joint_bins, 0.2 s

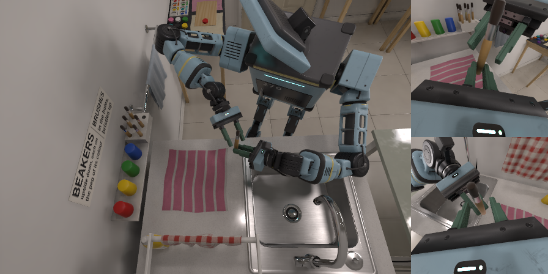R joints -28 130 62 129 64 -24 43, 485 -70 1173, 56 69 -45, 82 -55 18, 45. L joints 84 23 -48 99 101 -56 -45, 499 -58 1133, 0 -96 -30, -97 7 -23, 15. Torso joints 445. Base. Camera 837 79 1975, -35 -29 -89, -46 88 -11

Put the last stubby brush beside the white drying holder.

126 131 130 126 125 127 132 105 128 128 128 128 128 128 128 24 128 128 128 128
